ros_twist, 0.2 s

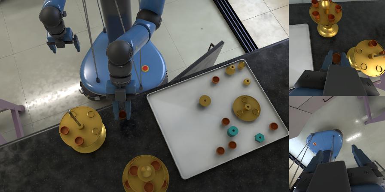R 240 -220 -1, 0 0 -100, 0 -100 0, 94. L 618 23 162, 64 -4 -77, -7 -100 0, 29. Base. Camera 910 74 1062, -37 3 -93, 8 100 0

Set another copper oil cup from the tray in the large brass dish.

right_twist: {linear: {x: 0.000, y: 0.000, z: 0.000}, angular: {x: 0.00, y: 0.00, z: 0.00}}
right_gripper: {position: 0.094}
left_twist: {linear: {x: 0.087, y: -0.215, z: 0.017}, angular: {x: 0.01, y: -0.03, z: -0.07}}
left_gripper: {position: 0.023}
cmd_vel: {linear: {x: 0.000, y: 0.000}, angular: {z: 0.00}}
